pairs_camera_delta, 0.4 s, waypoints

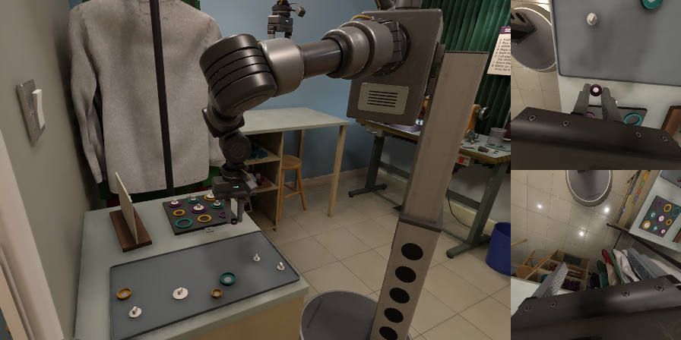R 87 -429 1087, -3 92 38, -52 31 -80, 110. L -58 132 814, -3 92 38, -95 9 -29, 21. Base. Camera 504, 3 -92 -38

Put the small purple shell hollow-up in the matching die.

R: position x=+0 y=+0 z=+0 rotation rx=+0.0 ry=+0.0 rz=+0.0 | L: position x=-32 y=-29 z=+82 rotation rx=+0.0 ry=+0.0 rz=+0.1 grip=-5 | base forward=+0 left=+0 turn_left=+0.0
